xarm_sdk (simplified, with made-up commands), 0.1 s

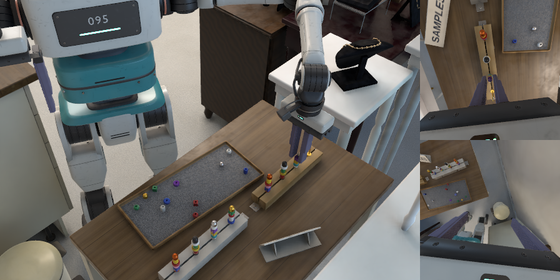R 426 -200 384, 0 0 -100, 0 -100 0, 128. L 452 435 77, 0 0 -100, -89 -46 0, 19. Camera 1153 -35 966, -66 21 -72, 30 95 0
right.set_servo_cartesian([425.6, -200.1, 383.9, -180.0, 0.0, 0.0])
right.set_gripper_position(850)
left.set_servo_cartesian([452.0, 435.4, 77.0, 179.9, 0.0, -62.6])
left.set_gripper_position(124)

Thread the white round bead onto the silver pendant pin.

right.set_servo_cartesian([425.5, -200.1, 384.0, -180.0, 0.0, -0.1])
left.set_servo_cartesian([451.1, 433.6, 98.2, 179.9, -0.1, -62.6])
